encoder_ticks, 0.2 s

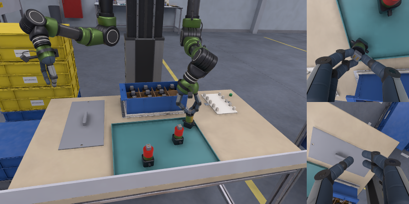R joints 54 -5 116 41 -103 107, 342 -459 191, 0 0 -100, -85 -53 0, 18, tips 0 -18 146, 12 17 147, -12 17 147. L joints -11 4 91 28 -97 86, 474 119 92, 7 19 -98, -30 -93 -20, 9, tips 0 15 145, 12 -16 146, -12 -6 145. Torso joints 844. Base. Camera 1145 -202 561, -83 19 -52, 19 98 5
2662,1992,3365,2516,876,3262,18,0,-18,146,12,17,147,-12,17,147,1923,2088,3087,2372,944,3028,9,0,15,145,12,-16,146,-12,-6,145,844,0,0,2048

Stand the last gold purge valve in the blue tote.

2662,1992,3365,2517,876,3262,18,0,-18,146,12,18,147,-12,17,147,1923,2087,3109,2373,925,3038,0,0,4,140,12,-7,143,-12,0,142,844,0,0,2048
